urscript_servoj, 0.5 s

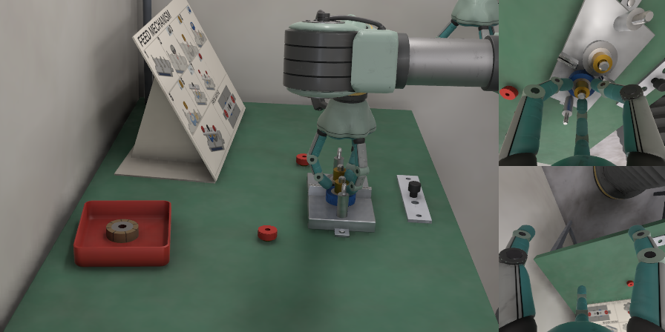R joints 97 33 -88 99 -122 116 118, 501 -145 173, 0 0 -100, 0 100 0, 142, tips 0 -82 147, 71 41 147, -71 41 147. L joints 92 57 -102 118 -123 97 -40, 424 283 58, -1 0 -100, 31 -95 0, 31, tips 0 24 146, 21 -12 146, -21 -11 146. Torso joints 379. Base. Camera -421 1199 605, 70 -59 -39, -63 -77 3
servoj([1.6998, 0.5714, -1.5394, 1.7357, -2.1263, 2.0283, 2.0647]) # right
rq_move(0) # right
set_thumb([0.000, -0.082, 0.147]) # right
set_index([0.071, 0.041, 0.147]) # right
set_middle([-0.071, 0.041, 0.147]) # right
servoj([1.6021, 1.0000, -1.7739, 2.0635, -2.1488, 1.6874, -0.7043]) # left
rq_move(199) # left
set_thumb([0.000, 0.024, 0.146]) # left
set_index([0.021, -0.012, 0.146]) # left
set_middle([-0.021, -0.011, 0.146]) # left
set_torso([0.379])
set_base([0.000, 0.000, 0.0000])

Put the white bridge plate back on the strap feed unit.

servoj([1.6466, 1.0038, -1.7625, 2.0706, -2.1237, 1.7295, -0.7255]) # left
rq_move(188) # left
set_thumb([0.000, 0.026, 0.146]) # left
set_index([0.023, -0.014, 0.147]) # left
set_middle([-0.023, -0.013, 0.146]) # left
set_base([0.000, 0.000, -0.0003])
